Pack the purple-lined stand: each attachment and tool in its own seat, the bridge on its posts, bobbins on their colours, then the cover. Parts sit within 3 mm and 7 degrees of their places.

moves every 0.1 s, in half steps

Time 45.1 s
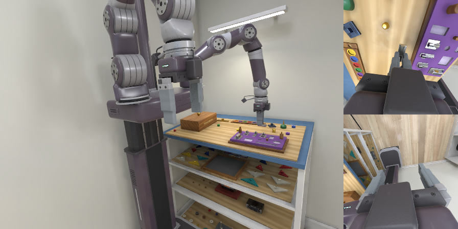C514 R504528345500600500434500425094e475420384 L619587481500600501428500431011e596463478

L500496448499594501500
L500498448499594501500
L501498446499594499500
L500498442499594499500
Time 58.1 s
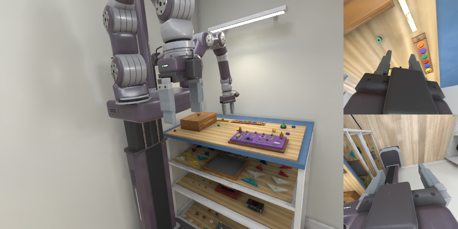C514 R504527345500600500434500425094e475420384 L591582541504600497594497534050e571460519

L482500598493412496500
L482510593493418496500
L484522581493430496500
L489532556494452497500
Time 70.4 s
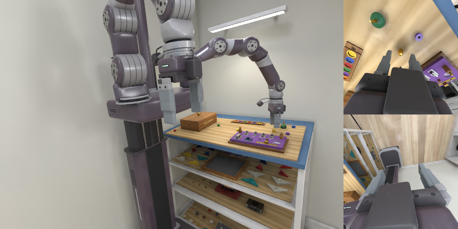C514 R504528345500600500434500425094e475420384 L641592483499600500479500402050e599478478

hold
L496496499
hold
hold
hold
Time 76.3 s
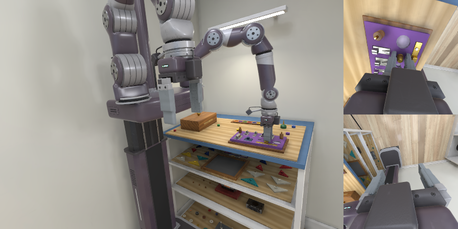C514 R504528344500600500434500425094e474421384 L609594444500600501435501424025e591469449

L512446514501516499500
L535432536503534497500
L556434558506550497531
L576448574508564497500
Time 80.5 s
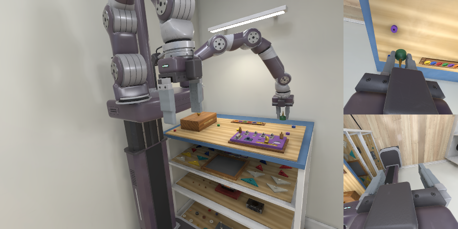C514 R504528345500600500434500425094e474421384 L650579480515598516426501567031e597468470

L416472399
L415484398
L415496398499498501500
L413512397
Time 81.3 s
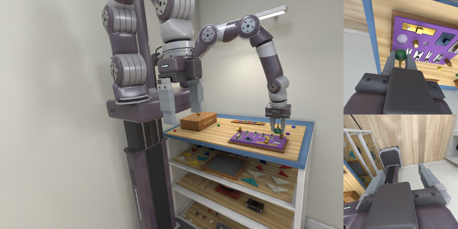C514 R504528344500600500434500425094e474421384 L619584441514597517424499565031e585464443

L484546482
L493528496
L497510500
hold
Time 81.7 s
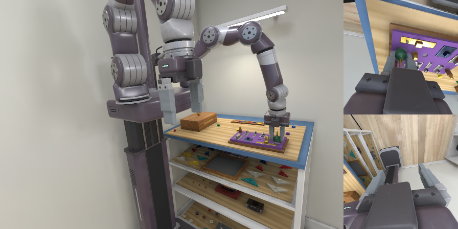C514 R504528345500600500434500425094e474421384 L617591438514598517424500565031e585470440

hold
L499498501
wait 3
L499498501
hold
hold
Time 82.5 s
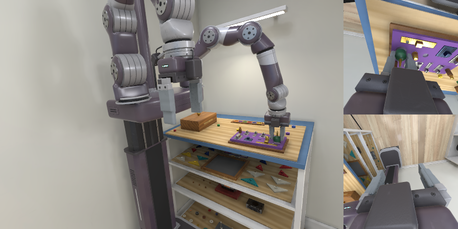C514 R504528344500600500434500425094e474421384 L617591438514598517424500565031e585470440

L499502501
L499506501
L497506503
L499504501
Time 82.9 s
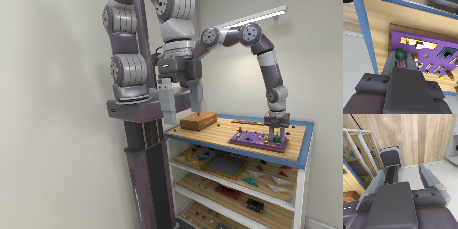C514 R504528344500600500434500425094e474421384 L617592439514598517424500565031e585471440

L497506500
L497506500
L499504501
hold
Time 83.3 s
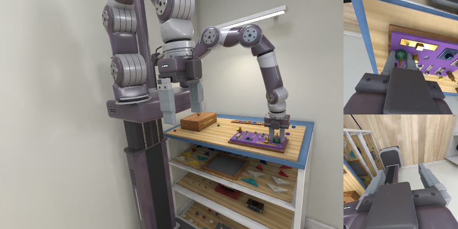C514 R504528344500600500434500425094e474421384 L617594439514598517424500565031e586472440

hold
L499498501
hold
L499502501
L499504501500500500510
L499504501500500500509
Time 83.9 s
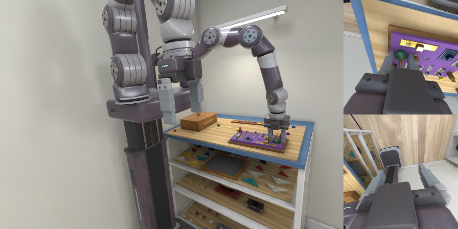C514 R504528344500600500434500425094e474421384 L617594439514598517424500565041e586473440

L499496501499498499500
L502472507499494499500
L503446520497490500500
L502432554497482500500
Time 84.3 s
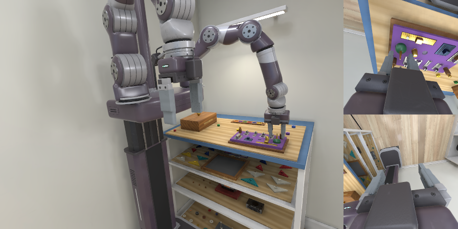C514 R504528344500600500434500425094e474421384 L618587441514598516421501561040e585468442

L497434588494472500510
L492448616493466499500
L489466632494462500500
L485482636494460500500
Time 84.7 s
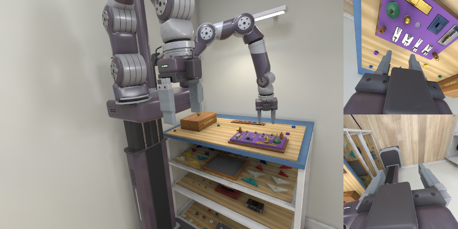C514 R504528345500600500434500425094e474421384 L617578466510598514408504539050e585456459

L483492635494460500500
L479498634497460500500
L475498635497460500500
L470498637497460500500
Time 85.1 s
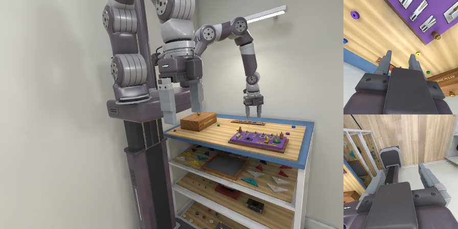C514 R504528344500600500434500425094e475421384 L612577493507599512401505512050e585454479

L466498636496460502500
L460498633496460502500
L456498632499458501500
L453498629499458501500
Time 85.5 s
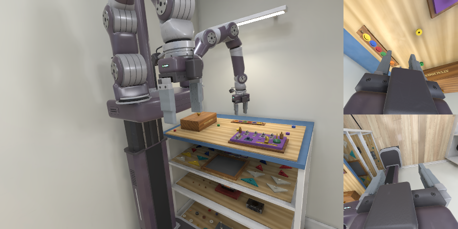C514 R504528345500600500434500425094e474421384 L604578520503599510402505482050e582454500

L449496628499458501500
L443496625499458501500
L440496625499458501500
L436498624500456503500
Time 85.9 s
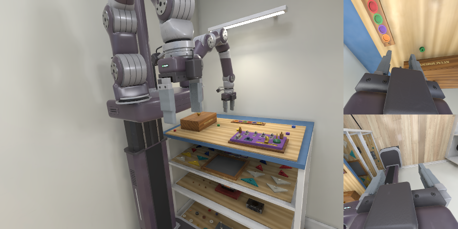C514 R504527345500600500434500425094e474421384 L592577546499600508411503454050e574456518

L432498622500456503500
L429498620500456503500
L427498618500456503500
L427498616502456504500
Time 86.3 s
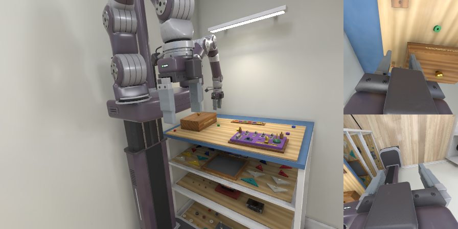C514 R504527345500600500434500425094e475421384 L578577571495600506430501428050e562461532

L427500616502458504500
L431508606502462504500
L441518590502468504500
L459532558503478503500
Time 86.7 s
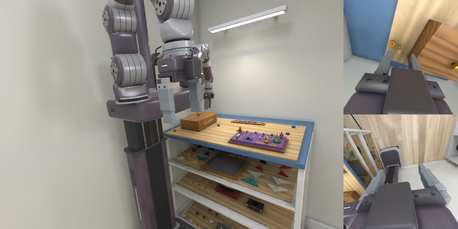C514 R504527345500600500434500425094e475421384 L564580591492600504450499413050e553471542

L477540530503486503500
L489530509
L497512500503498500500
hold
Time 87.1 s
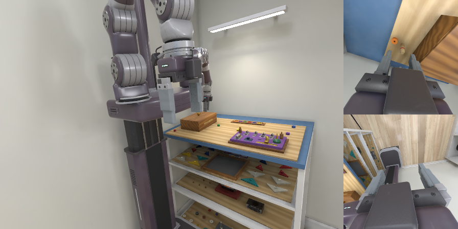C514 R504527345500600500434500425094e474421384 L562585593491599505454500411050e551478545

hold
hold
hold
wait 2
L501498496
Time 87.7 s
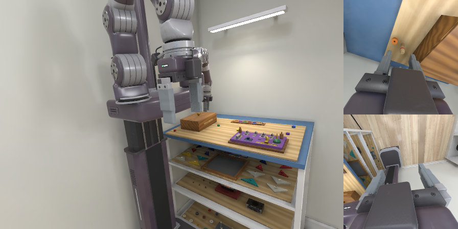C514 R504527345500600500434500425094e474421384 L562585593491599505454500411050e551478544

hold
hold
hold
L500510494500500500481
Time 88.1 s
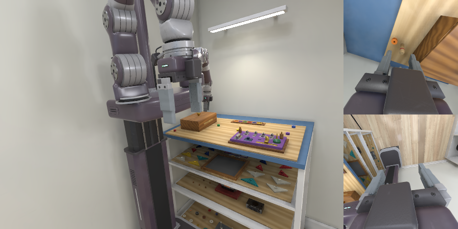C514 R504527345500600500434500425094e474421384 L563585593491599505454500411050e552478544

L501526490
L500536492
L500538497
L500534497
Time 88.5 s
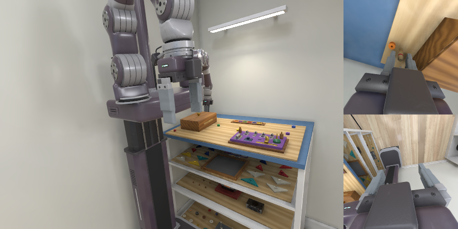C514 R504527345500600500434500425094e474421384 L563593592491599505454500411031e552483545

L500526497
L499512499
L499502499
hold
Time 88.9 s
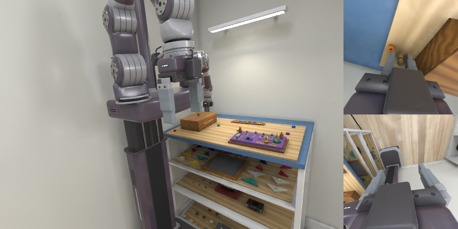C514 R504527345500600500434500425094e474421384 L563596592491599505454500411031e552486545

L500496497500500500478
hold
hold
hold
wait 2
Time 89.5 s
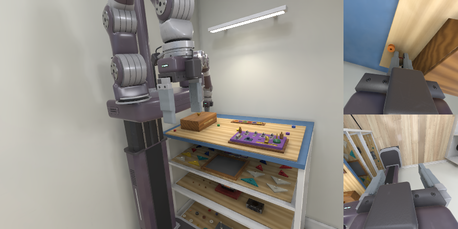C514 R504527345500600500434500425094e474421384 L563596592491599505454500411014e552486545

L503474497
L507448490500502500500
L516426466500506500500
L525418436500508500500
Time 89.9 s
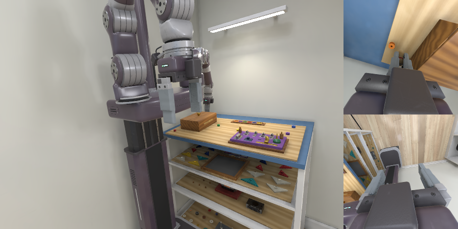C514 R504527345500600500434500425094e474421384 L565587589491599506452501412014e553477543

L534426408499510501500
L540440393497510500500
L542458385497510500500
L543470381497512500500
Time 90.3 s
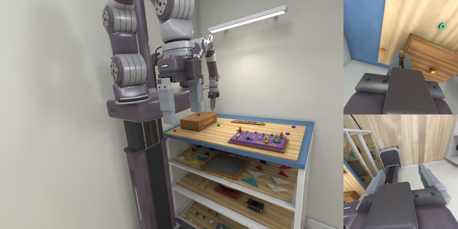C514 R504528345500600500434500425094e474421384 L572575572492599507447501415014e559458532

L543482378497514500500
L543490378497512500500
L543496376497512500500
L540500376497512500500
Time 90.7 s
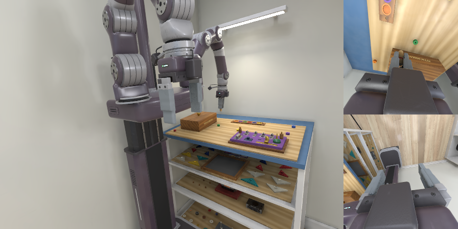C514 R504527345500600500434500425094e474421384 L582572545492599507439501421014e568451519

L537500373499514499500
L535500372499514499500
L534500373499512499500
L530500375497512500500
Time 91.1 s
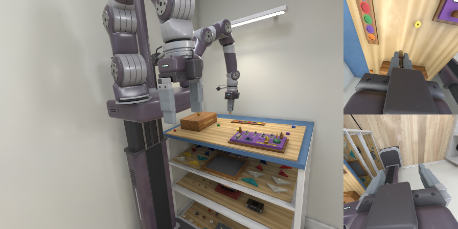C514 R504527345500600500434500425094e474421384 L591572519493599508432501427014e576448502

L526500373497512500500
L524500372497512500500
L523500373497512500500
Re500502500 L520502373497510500500e527500410
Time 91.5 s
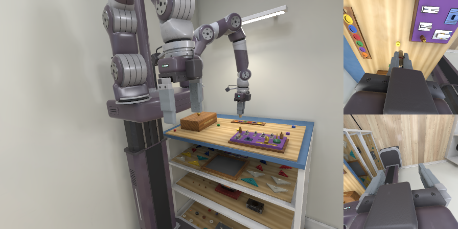C514 R504528345500600500434500425094e474421384 L596572497493599509426501432014e581447484

L517504371499510499500
L514510371499512499500
L514520374497512500500
L510532381497510500500
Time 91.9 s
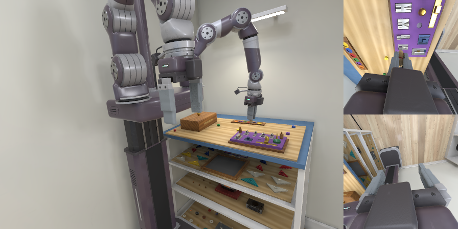C514 R504528344500600500434500425094e474421384 L601574467494599510421501439014e585450464

L507544399497508500500
L503554423497506500500
L500552453
L497544480499502499500
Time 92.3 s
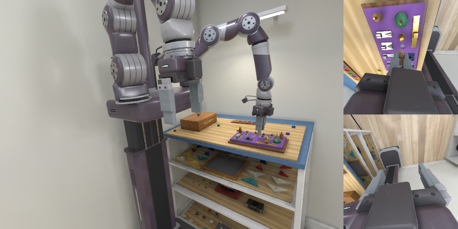C514 R504528344500600500434500425094e474421384 L603584451494599510418500443014e588459451

L496526496499502499500
L499512499
L499502499
hold
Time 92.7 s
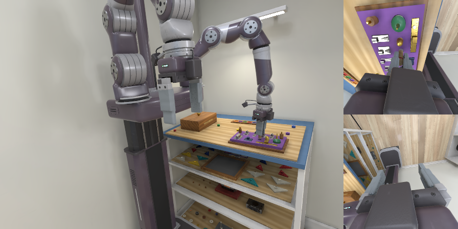C514 R504528345500600500434500425094e474421384 L603588450494599509418501443014e589463450

hold
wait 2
L497498503
L496498504
hold
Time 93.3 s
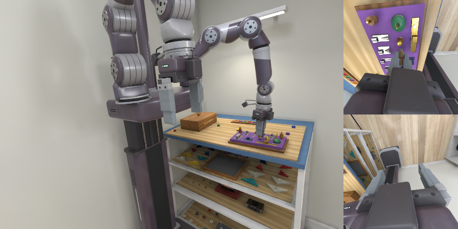C514 R504528344500600500434500425094e474421384 L602588450495599509418501443014e589463450

hold
hold
L499502501
L499506501
L497506500
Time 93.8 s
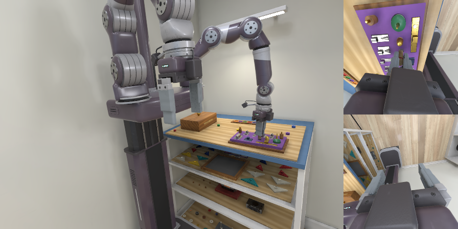C514 R504528344500600500434500425094e474421384 L602589450494599509418500443014e589463450

L497504500
L499506501
L499506501
hold
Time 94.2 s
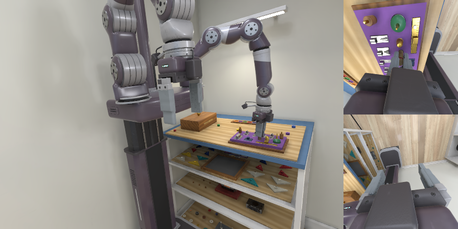C514 R504528344500600500434500425094e474421384 L602590450494599509418500443014e590465450

hold
hold
L499502501
L499506501500500500510
hold
